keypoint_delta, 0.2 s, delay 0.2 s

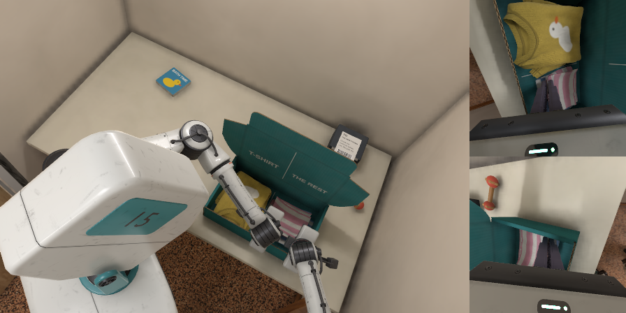R 324 1137 311, 20 90 38, -43 43 -79, 3. L 232 1137 362, 21 91 37, 44 -42 79, 6. Base. Camera 1179, 9 88 47, 99 -11 0

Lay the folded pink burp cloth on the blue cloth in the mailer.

R500502499497502497501498504 L500502499502498503498501496 B500500500
